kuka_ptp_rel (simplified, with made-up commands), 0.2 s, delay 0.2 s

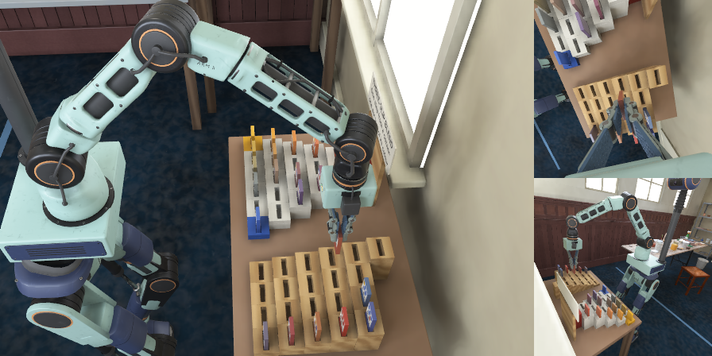R joints -1 38 -18 85 12 60 -110, 578 -110 201, 0 -1 -100, 100 -1 0, 8. Torso joints 389. Base. Camera 383 -730 1153, 4 63 -78, 100 -7 0

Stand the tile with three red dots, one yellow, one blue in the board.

PTP_REL {A1 -4.71, A2 -1.09, A3 0.36, A4 0.30, A5 -0.32, A6 0.60, A7 4.65}
GRIP(0.0)
